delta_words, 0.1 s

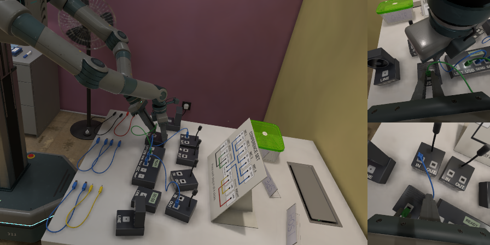R 38 888 1313, 24 97 4, 23 -2 -97, 0. L -28 867 1363, 60 79 -13, -20 0 -98, 15. Base. Camera 949, 8 51 86, 99 -15 0

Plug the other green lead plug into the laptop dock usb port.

R right 0 L right 0 tipaway 0 close 15 B500500500
